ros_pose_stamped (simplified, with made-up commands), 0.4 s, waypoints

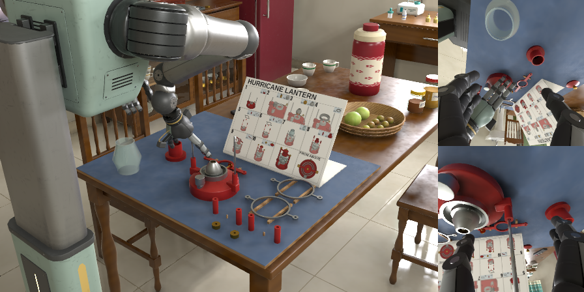R 463 80 143, 50 6 -86, -1 100 6, 126, tips 0 -73 146, 23 73 147, 0 73 147, -23 103 129. L 430 270 268, 13 -35 -93, 94 34 0, 104, tips 0 62 145, 23 -60 146, 0 -60 146, -23 -60 146. Base. Camera -575 -951 863, 68 59 -44, 65 -76 -3
right_pose: {position: {x: 0.4633, y: 0.0799, z: 0.1427}, orientation: {x: 0.002, y: 0.965, z: 0.030, w: 0.260}}
right_gripper: {position: 0.1261}
right_thumb: {thumb_x: 0.0000, thumb_y: -0.0731, thumb_z: 0.1459}
right_index: {index_x: 0.0230, index_y: 0.0734, index_z: 0.1465}
right_middle: {middle_x: 0.0000, middle_y: 0.0733, middle_z: 0.1467}
right_ring: {ring_x: -0.0230, ring_y: 0.1027, ring_z: 0.1291}
left_pose: {position: {x: 0.4297, y: 0.2699, z: 0.2684}, orientation: {x: 0.563, y: 0.805, z: -0.108, w: 0.156}}
left_gripper: {position: 0.1037}
left_thumb: {thumb_x: 0.0000, thumb_y: 0.0616, thumb_z: 0.1446}
left_index: {index_x: 0.0230, index_y: -0.0596, index_z: 0.1463}
left_middle: {middle_x: 0.0000, middle_y: -0.0598, middle_z: 0.1465}
left_ring: {ring_x: -0.0230, ring_y: -0.0596, ring_z: 0.1463}
base: {forward: 0.0000, left: 0.0000, turn_left: 0.000}

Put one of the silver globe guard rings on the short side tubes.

right_pose: {position: {x: 0.4633, y: 0.0799, z: 0.1927}, orientation: {x: 0.001, y: 0.966, z: 0.029, w: 0.255}}
right_thumb: {thumb_x: 0.0000, thumb_y: -0.0755, thumb_z: 0.1451}
right_index: {index_x: 0.0230, index_y: 0.0740, index_z: 0.1462}
right_middle: {middle_x: 0.0000, middle_y: 0.0740, middle_z: 0.1465}
right_ring: {ring_x: -0.0230, ring_y: 0.1027, ring_z: 0.1293}
left_pose: {position: {x: 0.4296, y: 0.2702, z: 0.2691}, orientation: {x: 0.562, y: 0.805, z: -0.107, w: 0.156}}
left_gripper: {position: 0.1041}
left_thumb: {thumb_x: 0.0000, thumb_y: 0.0632, thumb_z: 0.1445}
left_index: {index_x: 0.0230, index_y: -0.0596, index_z: 0.1462}
left_middle: {middle_x: 0.0000, middle_y: -0.0601, middle_z: 0.1464}
left_ring: {ring_x: -0.0230, ring_y: -0.0597, ring_z: 0.1461}
base: {forward: 0.0001, left: 0.0002, turn_left: 0.000}
